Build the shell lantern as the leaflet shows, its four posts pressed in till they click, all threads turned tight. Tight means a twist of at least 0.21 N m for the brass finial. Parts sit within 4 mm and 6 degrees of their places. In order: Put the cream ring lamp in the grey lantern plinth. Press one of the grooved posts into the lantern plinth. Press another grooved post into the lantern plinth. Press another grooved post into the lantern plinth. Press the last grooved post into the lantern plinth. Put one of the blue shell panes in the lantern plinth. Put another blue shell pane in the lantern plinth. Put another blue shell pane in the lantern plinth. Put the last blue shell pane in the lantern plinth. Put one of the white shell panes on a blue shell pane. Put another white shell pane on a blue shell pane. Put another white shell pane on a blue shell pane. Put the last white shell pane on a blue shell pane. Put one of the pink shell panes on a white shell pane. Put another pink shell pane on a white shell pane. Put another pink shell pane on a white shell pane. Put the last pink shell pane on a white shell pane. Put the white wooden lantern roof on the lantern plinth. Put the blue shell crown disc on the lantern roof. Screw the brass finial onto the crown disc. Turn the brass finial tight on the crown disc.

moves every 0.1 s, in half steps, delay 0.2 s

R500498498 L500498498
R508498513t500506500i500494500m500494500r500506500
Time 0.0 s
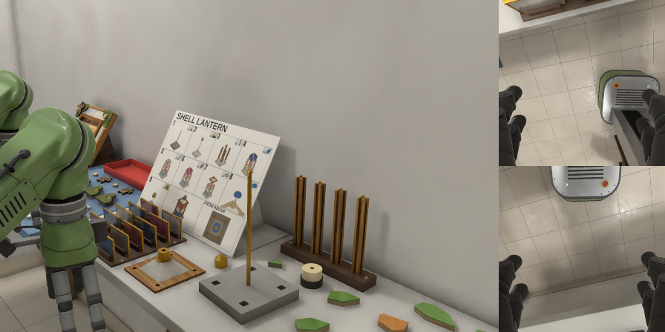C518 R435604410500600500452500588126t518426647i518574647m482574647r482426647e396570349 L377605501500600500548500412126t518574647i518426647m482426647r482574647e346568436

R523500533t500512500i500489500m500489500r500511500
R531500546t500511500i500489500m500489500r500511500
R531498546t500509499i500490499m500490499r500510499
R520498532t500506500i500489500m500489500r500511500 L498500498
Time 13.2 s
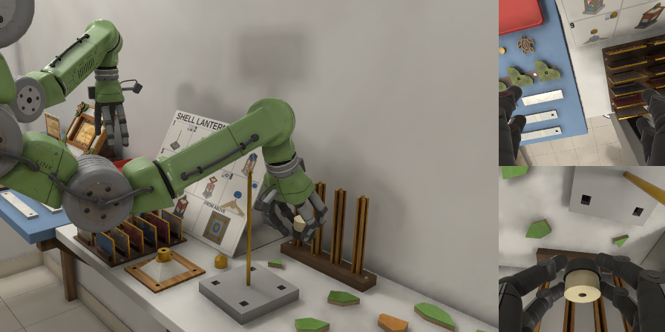C518 R522603482525591532421500562029t518478646i518522646m482525647r482475647e440565427 L406583579500600500548500412126t518574647i518426647m482426647r482574647e375546513

R477410495500534500500m500476492
R467406494500538500500
R457410494500538500500r500524491
R448414491500538502500m500475491
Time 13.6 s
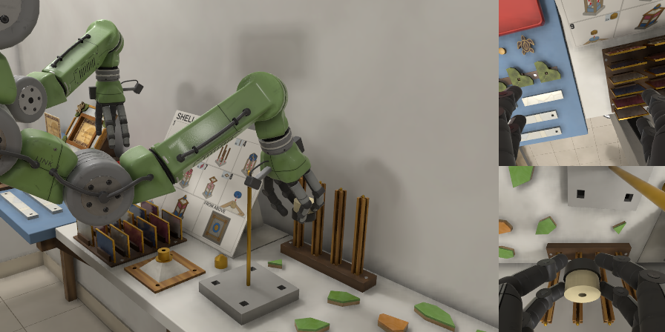C518 R520588481532591526436500577029t518478646i518522646m482525647r482475647e439561428 L406583579500600500548500412126t518574647i518426647m482426647r482574647e374546513

R438414488500540502500r500525491
R434422489500538502500
R436436489500534502500m500474491
R440454488498530502500r500526491
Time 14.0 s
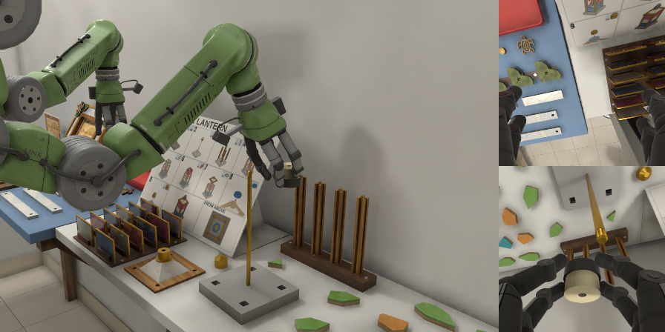C518 R508569479538591517460500592029t518478646i518522646m482525647r482475647e434556429 L406583579500600500548500412126t518574647i518426647m482426647r482574647e374546513

R442476488498526500500
R452496490500520500500m500473490r500526490
R469512492500512502500
R483514494r500527490
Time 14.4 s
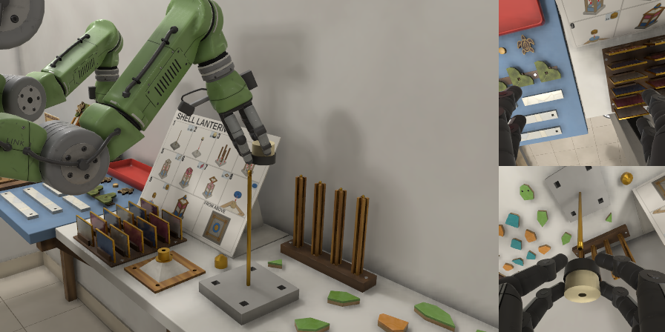C518 R496562477541591509480500598029t518478646i518522646m482525647r482475647e428552427 L406583579500600500548500412126t518574647i518426647m482426647r482574647e375546513

Rm500472490
R498502498
Rm500472489r500528489
hold
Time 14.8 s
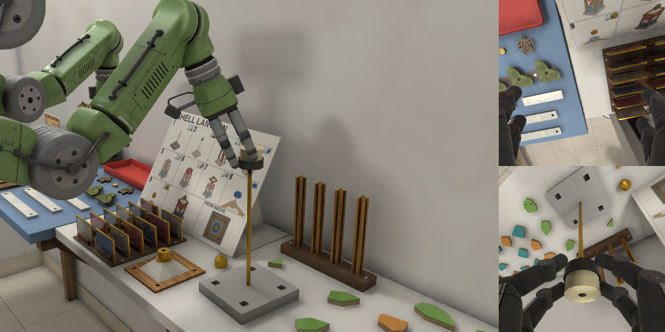C518 R493564476540591507483500599029t518478646i518522646m482524647r482475647e427553426 L406583579500600500548500412126t518574647i518426647m482426647r482574647e375546513

Rm500471489
R495500495r500529489
R493502493498502498500
R493502495m500470488
R495502497r500530488
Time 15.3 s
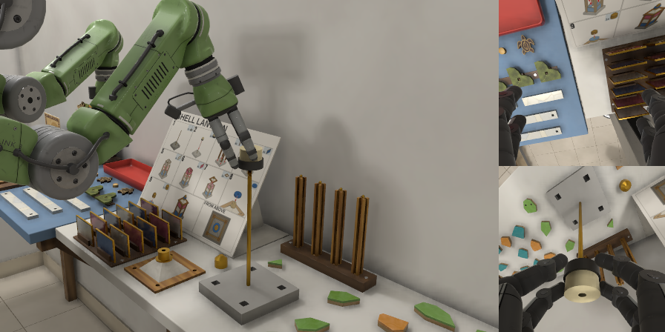C518 R493564476540591507483500599029t518478646i518522646m482524647r482475647e426553426 L406583579500600500548500412126t518574647i518426647m482426647r482574647e374546513

R498506498
R498508498
R498510498m500469487
R498514498r500531487
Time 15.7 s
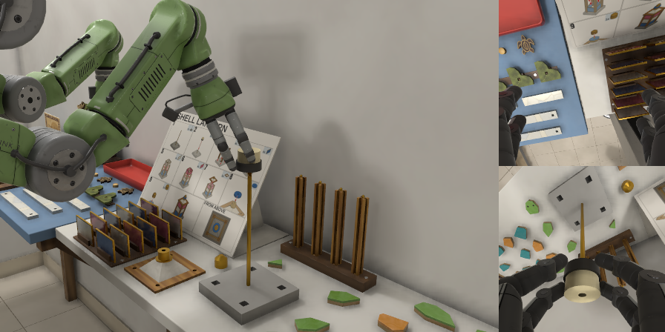C518 R492566476541591506484501599029t518478646i518522646m482524647r482475647e426554426 L406583579500600500548500412126t518574647i518426647m482426647r482574647e375546513

R500514498
hold
Rr500532487
Rm500468486
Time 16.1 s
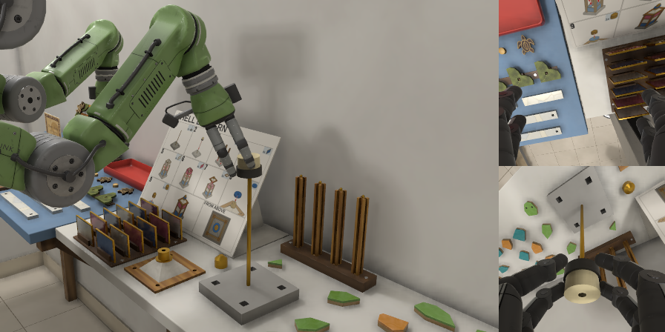C518 R492568476541591506484501599029t518478646i518522646m482524647r482475647e426556425 L406583579500600500548500412126t518574647i518426647m482426647r482574647e375546513

hold
Rr500532486
R497504496r500533486
R497528496m500467486
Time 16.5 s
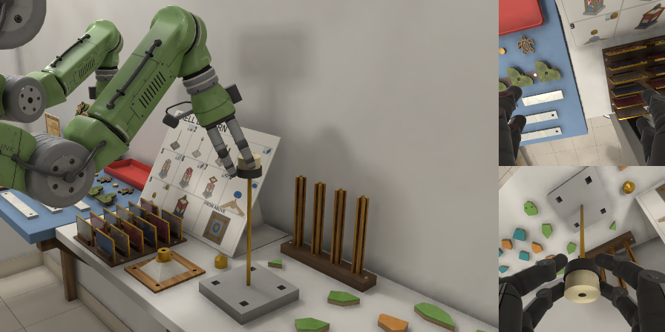C518 R492568476541591506484501599029t518478646i518522646m482524647r482476647e426556425 L406583579500600500548500412126t518574647i518426647m482426647r482574647e374546513

R498556498
R498582498m500467485e483542480
R497598496m500466485r500534485
R497604496
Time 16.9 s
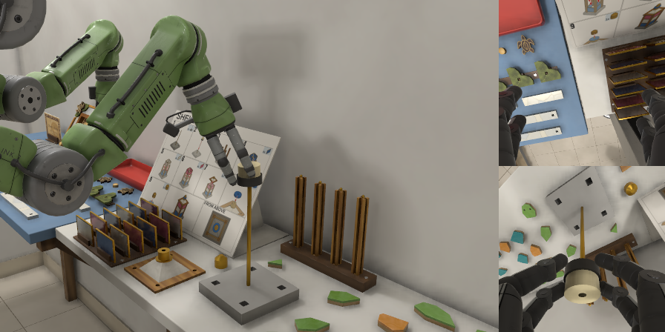C518 R492576476541591506484501599029t518478646i518522646m482524647r482476647e424562423 L406583579500600500548500412126t518574647i518426647m482426647r482574647e375546513

R495606497
R496608499m500466484
R498608498m500465484
R497600496r500535484
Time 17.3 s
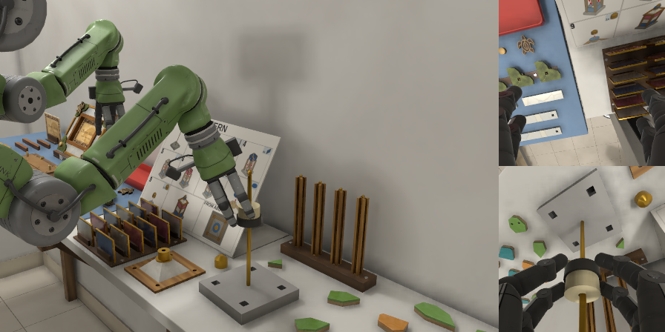C518 R492598476541591506484501599029t518478646i518522646m482524647r482476647e419571418 L406583579500600500548500412126t518574647i518426647m482426647r482574647e375546513

R495592497
R495574497
R497554496m500464483
R497538496r500536484
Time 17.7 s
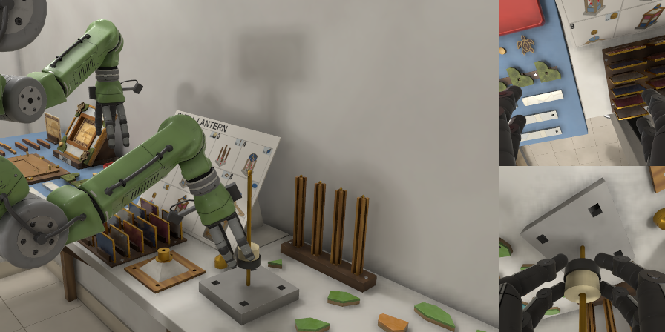C518 R492620476541591506484501599029t518478646i518522646m482524647r482476647e417576415 L406583579500600500548500412126t518574647i518426647m482426647r482574647e375546513

R495528497
Rr500536483
R495506497
Rm500463482
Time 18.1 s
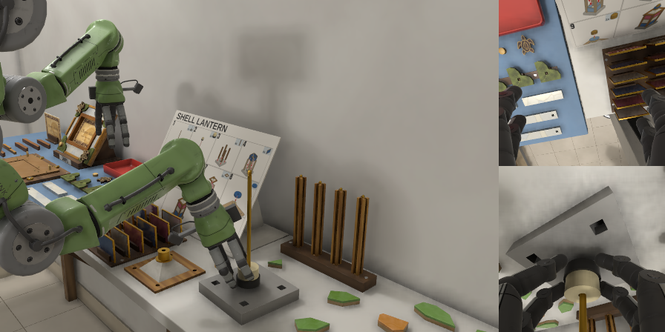C518 R492626476541591506484501599029t518478646i518522646m482524647r482476647e416577414 L406583579500600500548500412126t518574647i518426647m482426647r482574647e375546513

Rr500537483
Rt500497500i500504500m500466483r500534484
Rt500491500i500509500m500472486r500528486
Rt500486500i500514500m500478489r500522489
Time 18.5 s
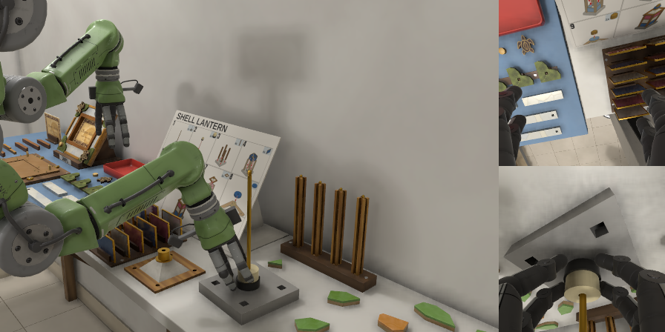C518 R492626476541591506484501599033t518476647i518524646m482524647r482476647e416577414 L406583579500600500548500412126t518574647i518426647m482426647r482574647e375546513

Rm500480490r500519490
Rm500482491r500517491
R496498499m500484493r500514493
Rm500486494r500512495
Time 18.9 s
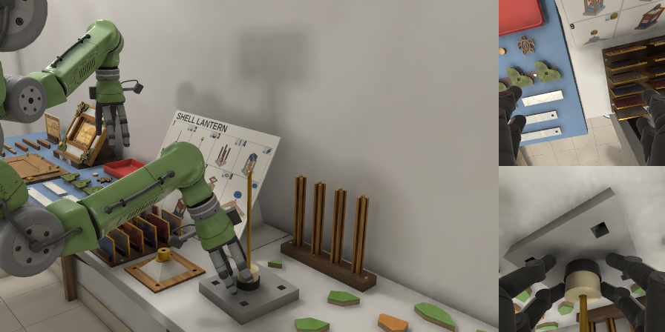C518 R493626476540591506484501599057t518463646i518536646m482525644r482476644e416577414 L406583579500600500548500412126t518574647i518426647m482426647r482574647e375546513

Rm500488495r500510496
Rm500490496r500508497
Rm500492498r500506498
Rm500494499r500504499
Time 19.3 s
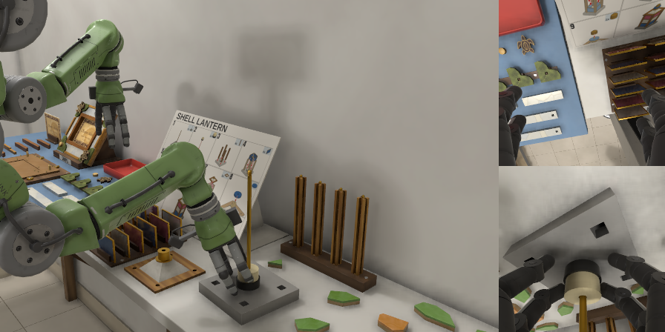C518 R493626476540591506484501599058t518463646i518537646m482525644r482475644e416577414 L406583579500600500548500412126t518574647i518426647m482426647r482574647e374546513

Rm500496500r500502500
Rm500498500r500500501
Rm500500501r500498501
Rm500502501r500496501
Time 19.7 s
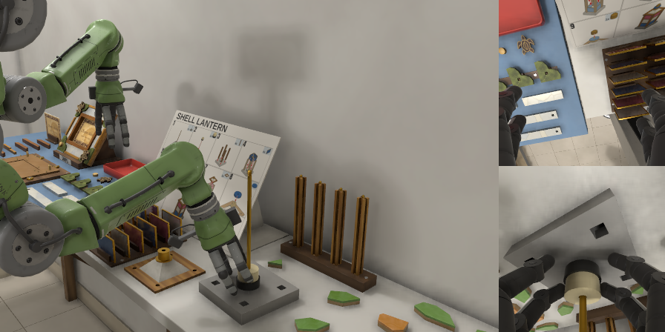C518 R492626476540591506484501599058t518463646i518537646m482526644r482474645e416577414 L406583579500600500548500412126t518574647i518426647m482426647r482574647e374546513

Rm500504501r500495501
Rm500507501r500493501
Rm500508501r500493501
R496496499m500507501
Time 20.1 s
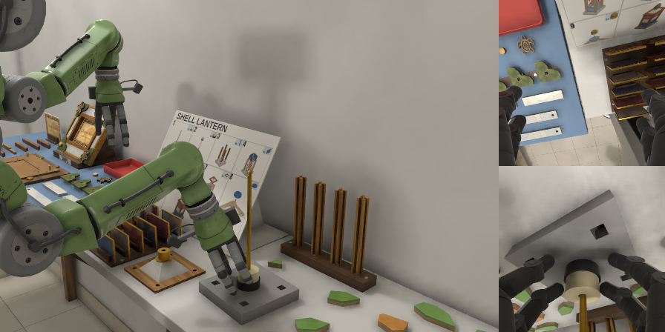C518 R492626476540591506484501599058t518463646i518537646m482531646r482467646e416577414 L406583579500600500548500412126t518574647i518426647m482426647r482574647e375546513

R483486494
R469476492
R465474493r500499500
R467476492
